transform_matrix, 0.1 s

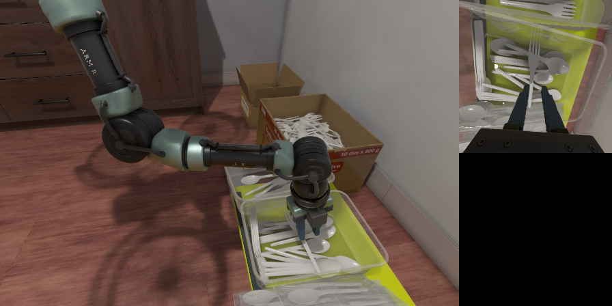R 367 -316 354, 21 -7 -97, 93 -30 23, 25. Camera 60 -473 836, 39 67 -64, 86 -50 0
matrix: 0.308 0.927 0.215 0.367 0.951 -0.300 -0.068 -0.316 0.001 0.225 -0.974 0.354; gripper: 0.025

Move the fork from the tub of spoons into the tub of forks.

matrix: 0.309 0.926 0.216 0.367 0.951 -0.301 -0.071 -0.316 -0.001 0.228 -0.974 0.351
